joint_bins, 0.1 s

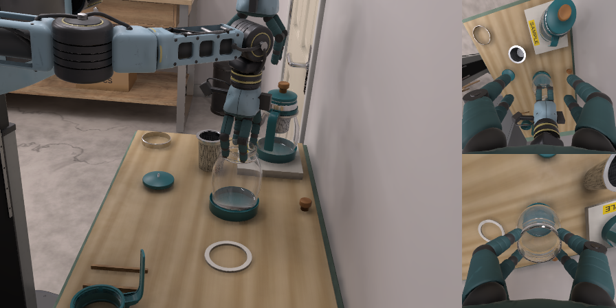R joints 88 -4 -90 49 88 -89 -37, 551 38 1009, 0 0 -100, 0 100 0, 48, tips 19 -31 130, 19 33 131, -19 34 131, -19 -32 131. L joints 117 31 -103 78 -68 96 47, 530 161 1173, 0 0 -100, 100 3 0, 85, tips 19 50 131, 19 -50 131, -19 -50 131, -19 51 131. Torso joints 756. Base. Camera 791 -871 1474, -24 86 -46, 95 31 7

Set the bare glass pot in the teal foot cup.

128 129 128 130 128 128 129 76 128 128 128 128 128 128 128 128 128 128 128 128 128 128 128 128 128 128 128 194 128 128 128 128 128 128 128 128 128 128 128 128 128 128 128 128
